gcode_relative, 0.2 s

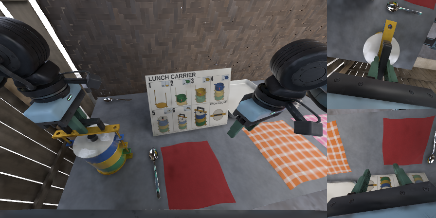R 389 -244 1014, 1 0 -100, -34 94 0, 61. L 381 232 1044, 0 -1 -100, -99 -13 0, 15. Base. Head 0 46. Camera 197 0 1306, 70 0 -72, 0 -100 0

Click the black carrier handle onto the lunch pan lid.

T2 G91 G1 X0.2 Y0.3 Z-5.7 A0.0 B0.0 C0.0 S0.1
